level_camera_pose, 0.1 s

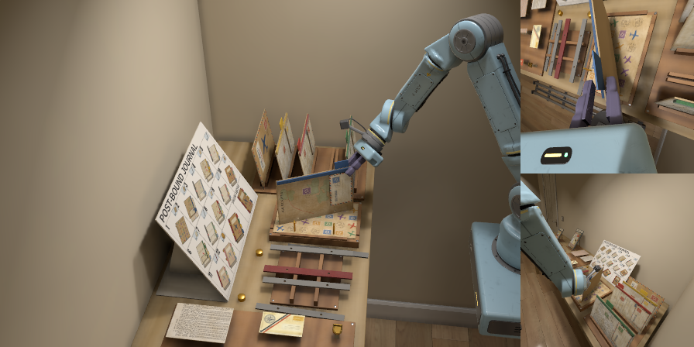R 182 1086 1425, -70 63 -34, -24 23 94, 18. Base. Camera 1240, -3 61 79, 100 5 0
R546771606430563466476523594018 B500500500

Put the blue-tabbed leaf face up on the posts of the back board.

R547771607417546469475520595018
